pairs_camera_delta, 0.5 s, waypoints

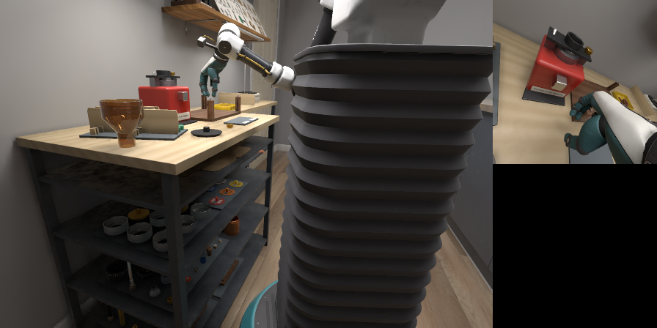R -145 -282 994, -2 95 32, -67 -25 70, 34, tips 15 22 124, 24 70 125, 7 71 126, -10 40 66, -22 39 59. Base. Camera 1025, 2 -95 -32

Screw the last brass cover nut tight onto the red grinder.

position x=+84 y=+95 z=-19 rotation rx=+1.1 ry=-10.1 rz=-3.6 grip=+1 thumb thumb_x=+0 thumb_y=+0 thumb_z=+0 index index_x=+0 index_y=+0 index_z=+0 middle middle_x=+0 middle_y=+0 middle_z=+0 ring ring_x=+0 ring_y=+0 ring_z=+0 little little_x=+1 little_y=+0 little_z=+0 | base forward=+0 left=+0 turn_left=+0.0
